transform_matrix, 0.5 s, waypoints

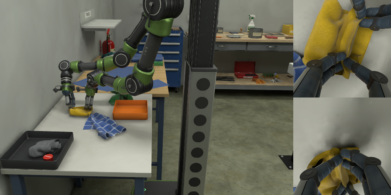R 597 -179 32, -12 0 -99, -1 -100 0, 0, tips 0 -7 145, 12 6 147, -12 4 147. L 501 -177 32, 24 1 -97, 33 -94 8, 0, tips 0 11 144, 12 0 146, -12 -2 146. Base. Camera 141 1305 686, 0 -93 -37, -100 -1 1
right matrix: 0.993 -0.006 -0.120 0.597 -0.006 -1.000 0.001 -0.179 -0.120 0.000 -0.993 0.032; gripper: 0.000; thumb: 0.000 -0.007 0.145; index: 0.012 0.006 0.147; middle: -0.012 0.004 0.147
left matrix: 0.914 0.329 0.240 0.501 0.337 -0.941 0.005 -0.177 0.227 0.076 -0.971 0.032; gripper: 0.000; thumb: 0.000 0.011 0.144; index: 0.012 0.000 0.146; middle: -0.012 -0.002 0.146
base: 0.000 0.000 0.000

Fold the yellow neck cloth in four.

right matrix: 0.993 -0.006 -0.119 0.597 -0.006 -1.000 -0.001 -0.184 -0.119 0.001 -0.993 0.032; gripper: 0.029; thumb: 0.000 -0.028 0.145; index: 0.012 0.025 0.146; middle: -0.012 0.026 0.146
left matrix: 0.914 0.328 0.239 0.501 0.337 -0.941 0.003 -0.181 0.226 0.078 -0.971 0.032; gripper: 0.030; thumb: 0.000 0.028 0.145; index: 0.012 -0.026 0.147; middle: -0.012 -0.026 0.147
